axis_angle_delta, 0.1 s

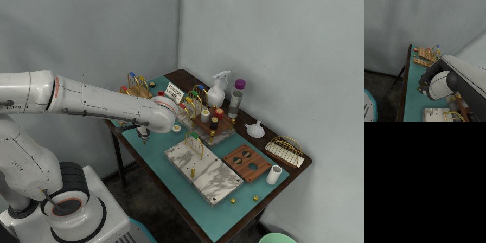R 385 90 124, 3 12 -99, 41 90 12, 0, tips 21 54 177, 35 76 179, 8 76 178, -14 61 80, -31 59 72. Base. Camera 44 -465 808, 51 52 -69, 75 -66 5

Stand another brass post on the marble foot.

position: 0.0 -5.3 0.1; rotation: -0.36 0.20 -0.91 2.7; gripper: 0.0; thumb: 0.2 1.3 -0.4; index: -0.2 -0.8 -0.3; middle: 0.0 -0.4 -0.2; ring: -0.1 0.0 0.0; little: 0.1 -0.1 0.1
